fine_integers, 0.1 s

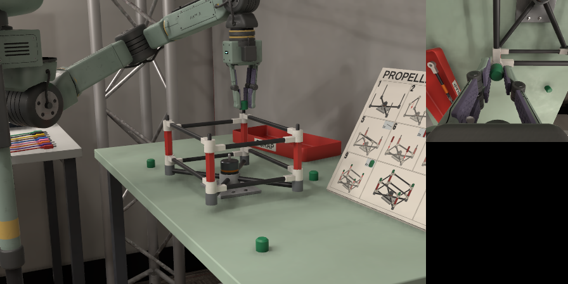R 672 -246 181, 0 0 -100, -97 22 0, 20. Base. Camera -239 -1395 389, 57 80 -21, 81 -58 -3
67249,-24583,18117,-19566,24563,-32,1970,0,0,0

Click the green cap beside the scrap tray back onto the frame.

67265,-24581,17072,-19577,24576,-25,0,-1,-2,-1
